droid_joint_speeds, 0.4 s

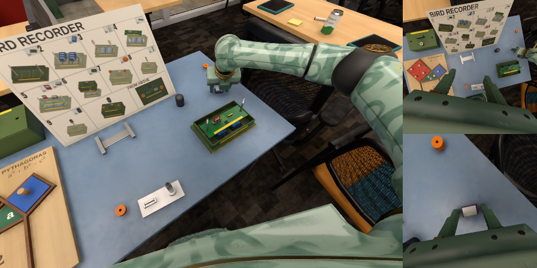R joints 90 33 -92 81 86 -83 -93, 646 -203 20, 35 -6 -93, -16 -99 0, 52. L joints 156 45 -96 107 161 -123 -77, 428 196 433, 34 -2 -94, -6 -100 0, 64. Torso joints 248. Base. Camera 173 -16 468, 53 -13 -84, -23 -97 0

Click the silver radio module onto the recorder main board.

[0.00, 0.00, 0.00, 0.00, 0.00, 0.00, 0.00, 0.85, 0.00, 0.00, 0.00, 0.00, 0.00, 0.00, 0.00, 0.42, 0.000, 0.000, 0.000, 0.000]
